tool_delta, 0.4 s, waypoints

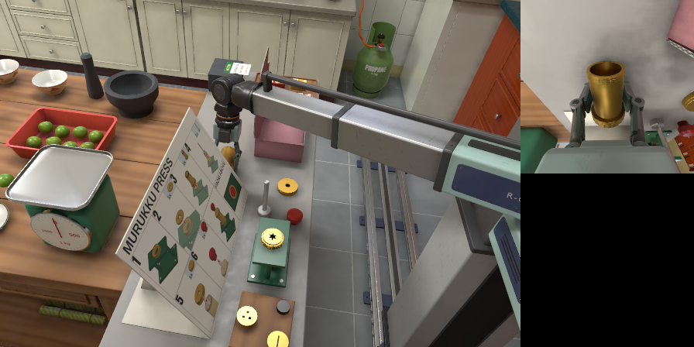R -56 802 866, -3 99 -17, 99 0 -15, 46. Base. Camera 826, 4 70 72, 100 -5 0

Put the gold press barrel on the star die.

R491500438499515495490
